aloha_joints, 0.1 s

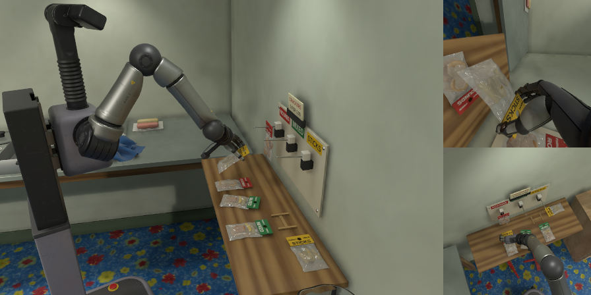R joints 151 4 -17 117 -73 39 -9, 539 -206 137, 60 -22 -77, 39 92 4, 65, tips 13 2 105, 17 79 106, 3 80 105, -11 79 102. Torso joints 722. Base. Camera -91 -1182 688, 45 79 -41, 86 -50 -2
[2.628, 0.075, -0.293, 2.040, -1.283, 0.688, -0.161, 0.80, 0.013, 0.002, 0.105, 0.017, 0.079, 0.106, 0.003, 0.080, 0.105, -0.011, 0.079, 0.102, 0.722, 0.000, 0.000, 0.000]

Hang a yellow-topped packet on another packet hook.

[2.713, 0.115, -0.429, 2.180, -1.122, 0.846, -0.544, 0.62, 0.012, 0.013, 0.105, 0.017, 0.073, 0.107, 0.003, 0.077, 0.105, -0.011, 0.077, 0.102, 0.722, 0.000, 0.000, 0.000]
